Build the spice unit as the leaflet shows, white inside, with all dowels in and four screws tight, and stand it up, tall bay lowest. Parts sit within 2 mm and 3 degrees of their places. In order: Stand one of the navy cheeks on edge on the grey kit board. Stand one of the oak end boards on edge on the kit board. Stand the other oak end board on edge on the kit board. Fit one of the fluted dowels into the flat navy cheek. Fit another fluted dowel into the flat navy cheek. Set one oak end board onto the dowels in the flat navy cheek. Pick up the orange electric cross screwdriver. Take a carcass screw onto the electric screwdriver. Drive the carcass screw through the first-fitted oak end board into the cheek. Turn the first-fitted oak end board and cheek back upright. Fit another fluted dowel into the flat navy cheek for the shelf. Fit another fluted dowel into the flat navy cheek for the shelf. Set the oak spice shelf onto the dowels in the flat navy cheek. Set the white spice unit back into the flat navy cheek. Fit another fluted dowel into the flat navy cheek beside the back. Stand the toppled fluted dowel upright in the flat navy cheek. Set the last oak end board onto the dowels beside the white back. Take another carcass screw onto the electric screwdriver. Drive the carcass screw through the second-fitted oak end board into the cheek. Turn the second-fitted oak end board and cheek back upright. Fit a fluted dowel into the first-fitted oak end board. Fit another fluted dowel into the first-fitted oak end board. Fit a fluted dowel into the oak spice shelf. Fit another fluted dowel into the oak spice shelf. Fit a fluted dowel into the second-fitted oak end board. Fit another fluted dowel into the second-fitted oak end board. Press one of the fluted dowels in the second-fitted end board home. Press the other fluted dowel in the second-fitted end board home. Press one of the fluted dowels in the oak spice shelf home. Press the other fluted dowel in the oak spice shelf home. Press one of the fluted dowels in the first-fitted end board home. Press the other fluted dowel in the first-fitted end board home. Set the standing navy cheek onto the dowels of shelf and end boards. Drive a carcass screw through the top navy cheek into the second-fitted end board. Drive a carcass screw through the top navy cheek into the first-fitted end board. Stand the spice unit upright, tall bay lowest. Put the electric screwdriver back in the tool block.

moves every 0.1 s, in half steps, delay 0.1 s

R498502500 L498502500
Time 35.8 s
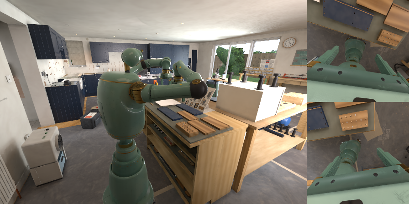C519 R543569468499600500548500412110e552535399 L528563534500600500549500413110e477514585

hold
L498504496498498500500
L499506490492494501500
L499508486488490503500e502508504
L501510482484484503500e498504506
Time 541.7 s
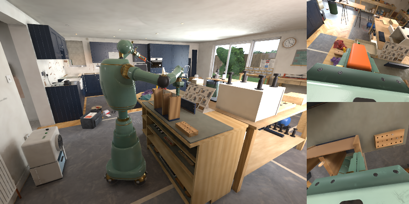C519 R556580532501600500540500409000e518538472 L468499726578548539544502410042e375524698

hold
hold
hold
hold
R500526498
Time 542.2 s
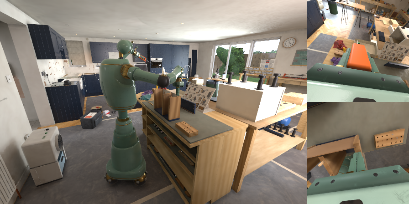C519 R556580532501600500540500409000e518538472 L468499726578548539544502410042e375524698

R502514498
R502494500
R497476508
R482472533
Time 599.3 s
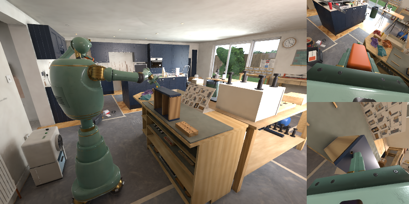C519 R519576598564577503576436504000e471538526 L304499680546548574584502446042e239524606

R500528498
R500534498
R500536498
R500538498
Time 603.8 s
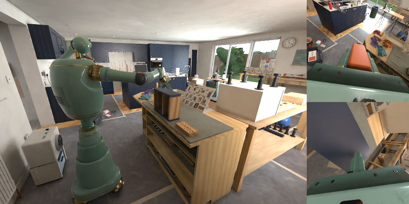C519 R547573536562579501579438505000e477533475 L304499680546548574584502446042e239524606

R510518475
R503516492
hold
hold
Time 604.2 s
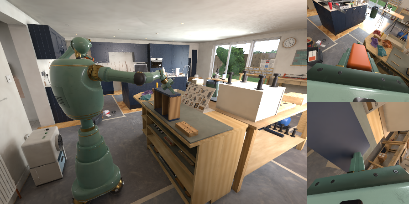C519 R549575532562579501578438505000e476532470 L304499680546548574584502446042e239523606

hold
R500514500
R500518500
R500524500
R500530500
R500534500
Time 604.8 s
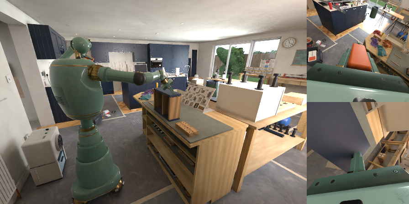C519 R549575532563578502578437504000e476532470 L303499680546548574584502446042e239524606

R500536500
R500538500
R500540500
R500542500
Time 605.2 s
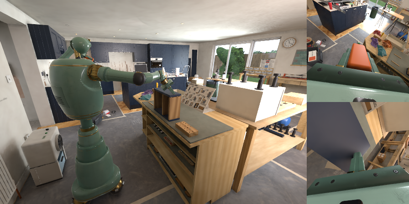C519 R549576532564577502577436504000e476533470 L303499680546548574584502446042e239524606

R500542500497500508500
hold
R500544500
hold
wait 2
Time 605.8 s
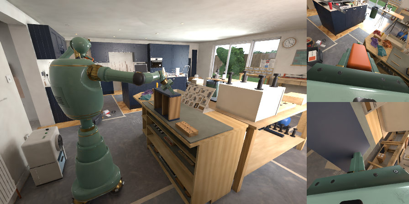C519 R548576532564577502577436504000e476533469 L303499680546548574584502446042e239524606

R500544500
hold
R500544500
hold
hold
hold
hold
R500546500
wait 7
R500544500
hold
hold
hold
R500546500
hold
hold
hold
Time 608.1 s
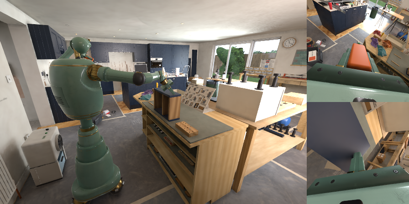C519 R548577532564577502576436504000e476533469 L303499680546548574584502446042e239524606

R500536500
R500524500
R500506500
R502486500
R502476500
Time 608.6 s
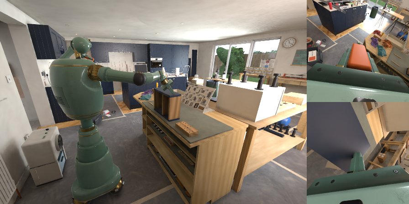C519 R549576532562578501578438505000e476533470 L304499680546548574584502446042e239524606

R498478502
R498492500
hold
hold
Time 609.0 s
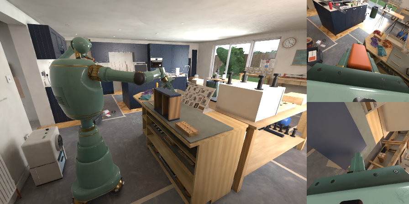C519 R549572532561579501579439505000e476532470 L304499680546548574584502446042e239523606

R500504500
hold
R500496500e500496500 L498496498e500494500
R500486498e498488500 L500484498e498480498
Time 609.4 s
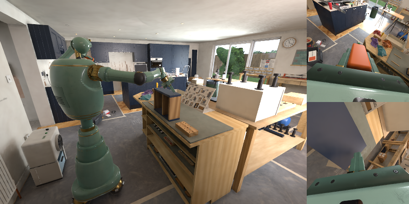C519 R549571532561579501579439505000e477532471 L304498680546548574584502446042e239523606

R500474498e498478500 L500472498e496466496
R498466498e498472500 L498464496e495452492
R498458498e498472502 L498456496e491440485
R500460498e498470502 L500458498e493442487
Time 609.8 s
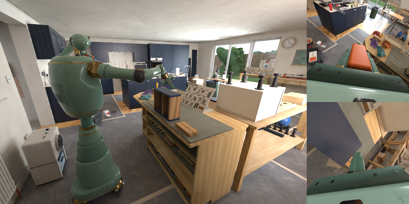C519 R549564532561579501579439505000e476528471 L304491679546548574584502446042e238516605

R500462500e498466502 L500458498e495446492
R500462500e498464502 L500460500e496450494
R500464498e498464500 L500462500e496452494
R500466498e498466500 L500464498e496456494
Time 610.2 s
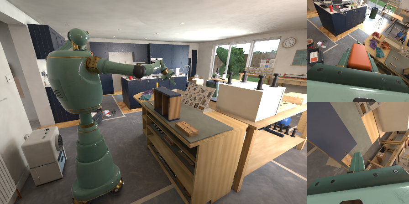C519 R549554532561579501579439505000e476520471 L304481680546548574584502446042e236503602

R500468500e498468502 L500466498e496456494
R500464500e498466502 L500462498e496454494
R500464500e498466500 L500462500e497450492
R500470498e498470500 L498468500e496458494
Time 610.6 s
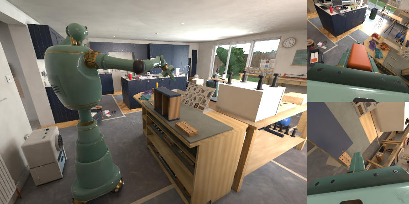C519 R549546532561579501579439505000e475513472 L304473679546548574584502446042e235492601

R500470498e498470500 L500468498e496462496
R500466500e498466500 L500464498e498456496
R500468500e498468502 L500466498e496454494
R500466498e498466502 L500464498e496452494
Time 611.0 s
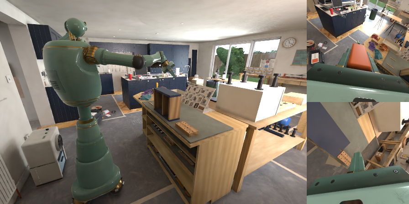C519 R549538532561579501579439505000e475506472 L304465680546548574584502446042e235482600

R500462498e498462500 L500460498e497446492
R500464500e498464502 L500460498e497448492
R500472500e498468500 L500470498e498466500
R500482498e498476500 L500482500e498478500
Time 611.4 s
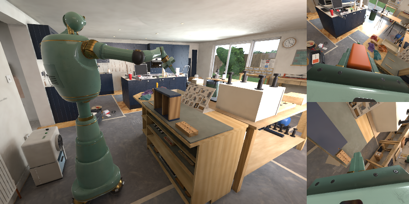C519 R549529532561579501579439505000e475498473 L304456680546548575584502446042e234471598

Re498492500 L500496500e498484496
hold
hold
hold
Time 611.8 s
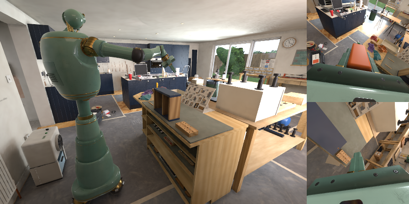C519 R549528532561579501579439505000e475495473 L304455680546548574584502446042e234468597

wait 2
L500506500
L500516502498500500500
L502530506496498502500
L503538508496498504500
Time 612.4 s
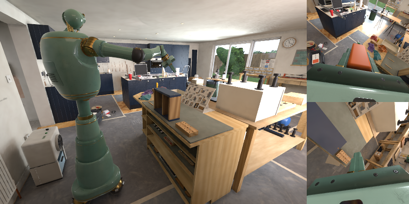C519 R549528532561579501579439505000e475495473 L304456680546549574584502446042e234469598

L506542506
L510556507494498504500
L513574509492498505500e500492498
L517588509489498507500e498488496
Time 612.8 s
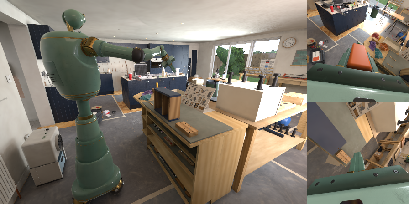C519 R549528532561579501579439505000e475495473 L305466682544553573585502448042e234473600

L528606504487498507500e511528521
L542628499483498509500
L559650490479498513500e540600551
L580670472473498514500e558606554
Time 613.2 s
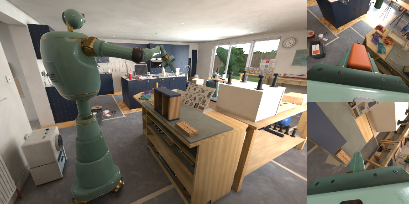C519 R549528532561579501579439505000e475495473 L312489683539562568586502449042e237479604

R500504500 L602672451471500516500e576596556
L615666430469504518500e587584552
L619652410469506518500e593568547
L620640394469510520500e601560541
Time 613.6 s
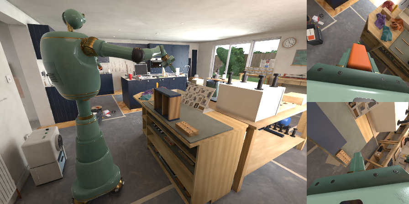C519 R549528532561579501579439505000e475495473 L332526674530580552586501448042e253500615

L619628380469514520500e610552536
L612612370469516520500e612542528
L600596363468518522500e613532520
L586580364473522520500e607524512
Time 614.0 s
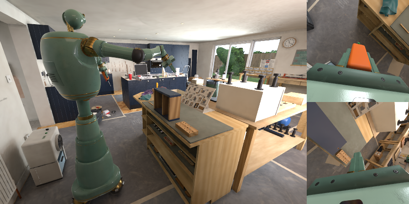C519 R549528532561579501579439505000e475495473 L358555649519594529580502441042e276512623

L571566373475524518500e598516505
L554554386479524517500e586512498
L539542403483524515500e573508495
L528532422487520513500e559506494
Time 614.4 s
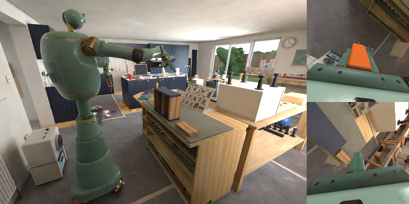C519 R549528532561579501579439505000e475495473 L374570621508599509569501428042e298517624

L518522441489516511500e546502495
L511514463493512508500e528502496
L505508480e514502497
Le502500500
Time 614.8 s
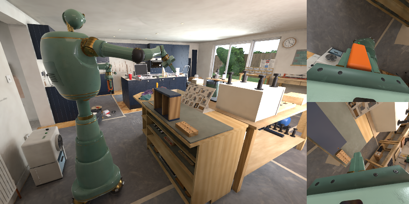C519 R549528532561579501579439505000e475495473 L379575608499600501559501419042e309518623

hold
L498500500
hold
hold
hold
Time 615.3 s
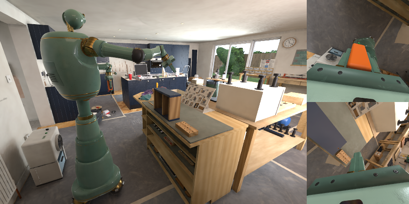C519 R549528532561579501579439505000e475495473 L379575607499600500559501419042e309518623

hold
L500502498
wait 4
B501497498
B502492496
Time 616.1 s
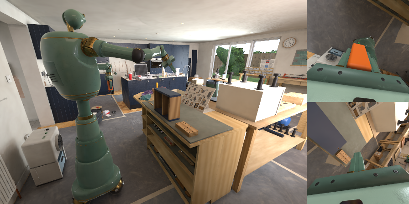C519 R549528532561579501579439505000e475495473 L379575607499600500559501419042e309518623

B503488495
B504484493
B505479490
B506475488
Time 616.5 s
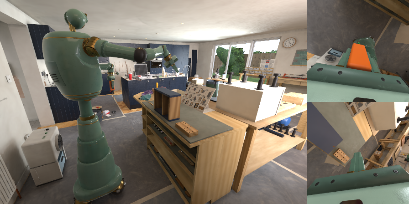C519 R555528526561579500579439503000e479495469 L387575604499600500557501418042e316518622

B506471486
B507467484
B508464483
B509460481
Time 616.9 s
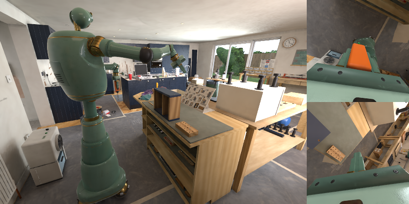C519 R568528511561579497579439500000e489495459 L404575597500600500553501415042e332518618

B510457479
B511454478
B511452477
B511449476
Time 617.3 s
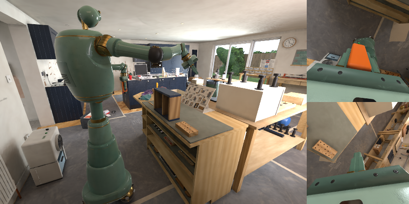C519 R583528493561579494579439495000e503495443 L424575588500600500549501413042e357518612

B512447475
B512446474
B512444473
B513442472
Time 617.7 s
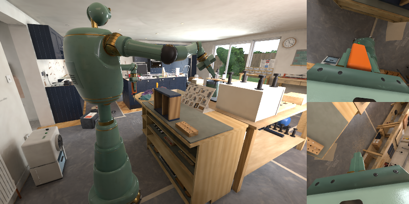C519 R605528463560579488578439488000e518495423 L455575571499600500541501409042e386518602

B513441472
B513441473
B513442473
B513442472
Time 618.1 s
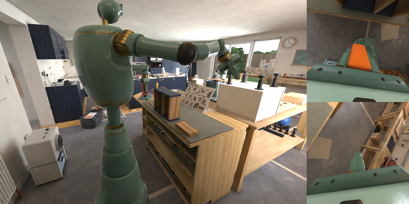C519 R625528431559579483577439482000e534495399 L484575552499600501533501406042e417518589

B513443472
B512443473
B512444474
B512446475
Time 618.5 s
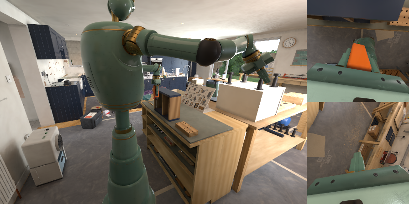C519 R640528399557579478575439475000e548495374 L510575531500600501525501403042e447518573

B512449475
B511450476
B510453478
B510456479
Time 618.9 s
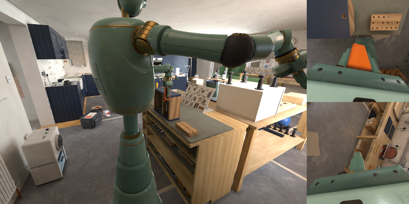C519 R652528369556579474573439470000e558495350 L532575510500600501518501402042e473518557

B509460480
B509463482
B508467484
B507469486
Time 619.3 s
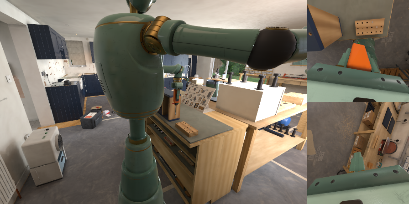C519 R659528345554579471571439466000e565495331 L548575493500600501512501401042e492518543

B506474488
B505478489
B504483492
B503487494
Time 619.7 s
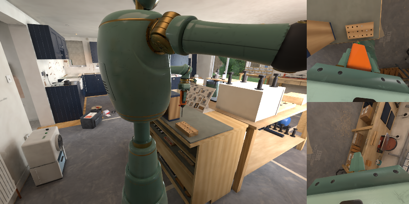C519 R663528329553579469570439463000e569495319 L557575481500600501508501400042e505518532

B502491496
hold
hold
hold
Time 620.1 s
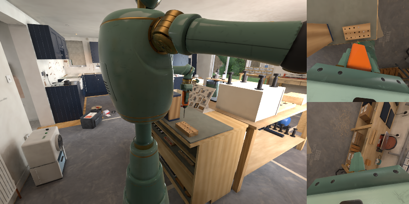C519 R665528325553579469570439462000e570495314 L560575478500600501507501400042e508518529

hold
hold
hold
L514508503
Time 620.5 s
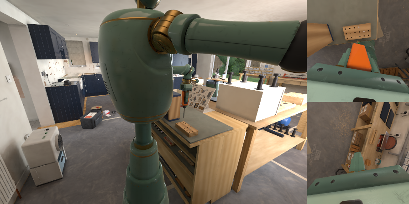C519 R664528326553579469570439462000e570495314 L560575479500600501507501400042e508518529

R498500500 L529520508
L549532512
L565540515
L555536510498498498500
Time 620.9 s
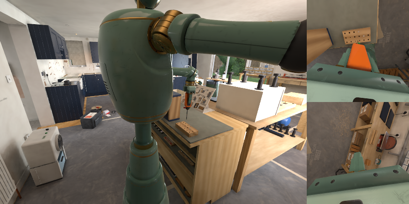C519 R664527326553579469570439463000e570495314 L568580481499600501507501400042e511519526

L540526507
L520512505500500498500
hold
hold
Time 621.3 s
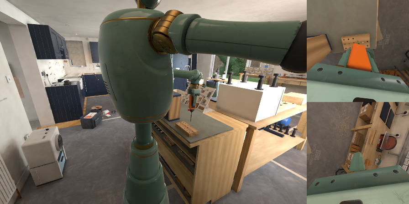C519 R664528326553579469570439462000e570495314 L575585482499600500508500400042e514521520

hold
L500512500500500498500
L502522500500500496500
L502530502500500494500
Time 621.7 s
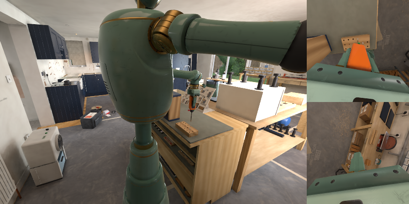C519 R664528326553579469570439462000e570495314 L575586482501600500508500400042e514522520

L500532502501498492500
L500526502
L498518500
hold
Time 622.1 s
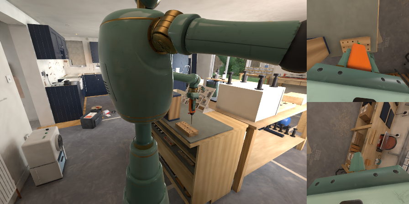C519 R664527326553579469570439462000e570495314 L576592483504600500509500400042e512525519

hold
L500500500
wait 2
L498502500500500502500
L498502500500502504500
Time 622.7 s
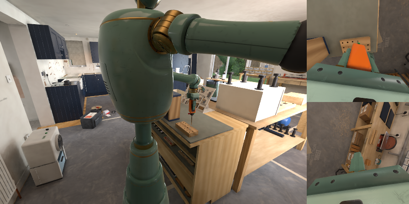C519 R664528326553579469570439462000e570495314 L576593483504600501509500400042e512525519

L498500500500502506500
L498500500500500506500
hold
hold
